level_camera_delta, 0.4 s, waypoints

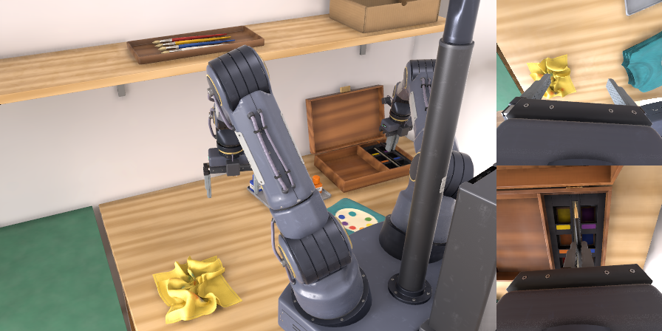R 491 894 1606, -7 99 14, 89 0 45, 8. L -55 730 1098, -1 100 7, 99 0 12, 110. Base. Camera 962, -1 51 86, 100 2 0

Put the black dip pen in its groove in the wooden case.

R499499499500500500492 L500500500 B500500500
